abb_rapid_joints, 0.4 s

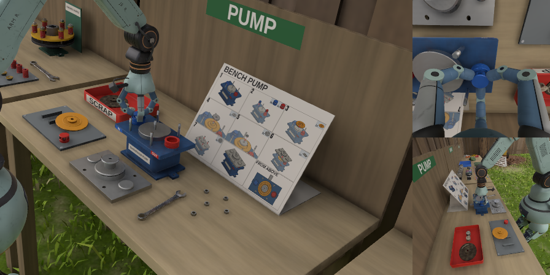R joints 0 21 110 -1 42 -60, 450 -2 114, 1 -1 -100, 49 87 0, 25, tips 0 -22 132, 16 9 131, -18 9 131. Torso joints 287. Base. Camera -324 -1022 758, 64 60 -48, 73 -68 12
MoveAbsJ [0.0,20.9,109.9,-0.5,41.5,-60.1], vmax, fine, tool0;
g_MoveTo 24.6;
Set_thumb [0.0,-21.5,131.9];
Set_index [16.4,9.0,131.1];
Set_middle [-18.4,9.3,131.4];
Set_torso [287.5];
Set_base [0.0,0.0,0.0];

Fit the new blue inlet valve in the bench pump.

MoveAbsJ [0.0,20.9,110.0,-0.5,41.5,-60.0], vmax, fine, tool0;
g_MoveTo 37.4;
Set_thumb [0.0,-29.1,133.3];
Set_index [24.0,13.5,131.7];
Set_middle [-24.7,13.8,131.9];
